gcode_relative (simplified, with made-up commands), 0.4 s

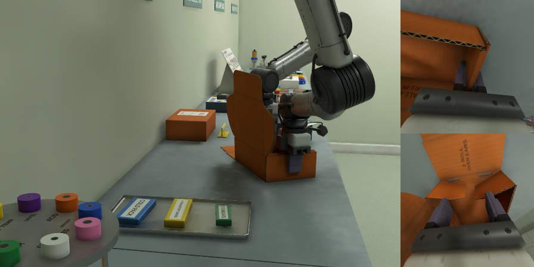R 49 -238 84, 4 1 -100, -92 -38 -4, 69. L -40 -54 37, 0 0 -100, -38 92 0, 9. Base. Camera 98 1233 432, 9 -97 -23, -100 -9 0

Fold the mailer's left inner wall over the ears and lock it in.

T1 G91 G1 X0.0 Y0.0 Z0.0 A0.0 B0.0 C0.0 S70.0
T2 G91 G1 X0.0 Y0.0 Z0.0 A0.0 B0.0 C0.0 S0.0
